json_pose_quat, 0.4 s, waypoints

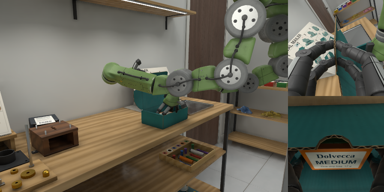R 522 21 23, 37 0 -93, -1 100 0, 121, tips 18 -68 146, 18 69 146, -18 67 147, -18 -67 147. L 588 111 247, 12 -98 -18, -86 -2 -51, 0, tips 18 4 145, 18 -8 147, -18 -5 145, -18 7 146. Base. Camera -161 911 377, 68 -71 -20, -73 -69 -1
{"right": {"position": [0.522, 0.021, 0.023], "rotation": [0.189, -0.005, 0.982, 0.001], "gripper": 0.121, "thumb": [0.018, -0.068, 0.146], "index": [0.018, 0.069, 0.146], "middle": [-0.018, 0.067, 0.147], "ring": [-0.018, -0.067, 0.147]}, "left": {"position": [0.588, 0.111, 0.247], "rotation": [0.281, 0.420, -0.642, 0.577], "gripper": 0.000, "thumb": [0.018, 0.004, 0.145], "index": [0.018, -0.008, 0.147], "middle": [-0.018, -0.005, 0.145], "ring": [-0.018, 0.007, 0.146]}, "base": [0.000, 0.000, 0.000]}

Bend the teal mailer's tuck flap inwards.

{"right": {"position": [0.521, 0.020, 0.016], "rotation": [0.187, -0.007, 0.982, 0.001], "gripper": 0.106, "thumb": [0.019, -0.063, 0.148], "index": [0.018, 0.062, 0.148], "ring": [-0.018, -0.066, 0.147]}, "left": {"position": [0.567, 0.111, 0.234], "rotation": [0.133, 0.278, -0.692, 0.653], "thumb": [0.018, -0.025, 0.125], "index": [0.018, 0.036, 0.112], "middle": [-0.018, 0.036, 0.113], "ring": [-0.018, -0.035, 0.112]}}
